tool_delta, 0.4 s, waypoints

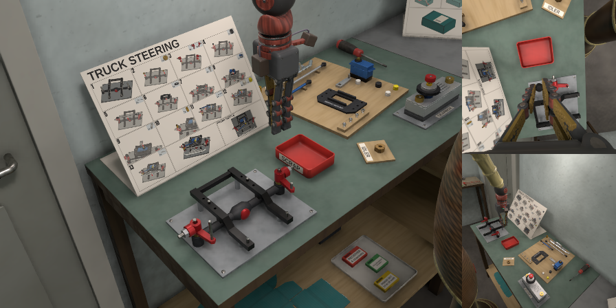R 58 586 871, 1 100 0, 52 0 -85, 15. Base. Camera 1621, -4 61 79, 100 7 0

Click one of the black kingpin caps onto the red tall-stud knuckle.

R352548499500499502485 B500500500
